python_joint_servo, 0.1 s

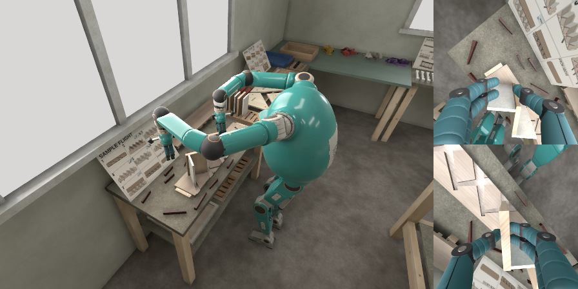R joints 103 12 -68 85 88 -93 -47, 367 147 208, -2 3 -100, -78 63 4, 9, tips 0 -14 145, 12 12 146, -12 12 146. L joints 77 91 -59 88 -81 92 -20, 466 474 251, -1 1 -100, 80 -60 -1, 22, tips 0 20 145, 12 -19 146, -12 -19 146. Torso joints 464. Base. Camera -186 1093 1064, 39 -65 -65, -86 -51 -1
right.servo_j([1.792, 0.215, -1.194, 1.489, 1.543, -1.618, -0.826])
right.gripper.move(0.009)
right.move_thumb(0.000, -0.014, 0.145)
right.move_index(0.012, 0.012, 0.146)
right.move_middle(-0.012, 0.012, 0.146)
left.servo_j([1.347, 1.585, -1.027, 1.531, -1.420, 1.612, -0.345])
left.gripper.move(0.022)
left.move_thumb(0.000, 0.020, 0.145)
left.move_index(0.012, -0.019, 0.146)
left.move_middle(-0.012, -0.019, 0.146)
torso.move(0.464)
base.move(0.000, 0.000, 0.000)

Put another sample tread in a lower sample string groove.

right.servo_j([1.781, 0.212, -1.201, 1.493, 1.533, -1.610, -0.823])
right.gripper.move(0.000)
right.move_thumb(0.000, 0.010, 0.132)
right.move_index(0.012, -0.007, 0.137)
right.move_middle(-0.012, -0.006, 0.137)
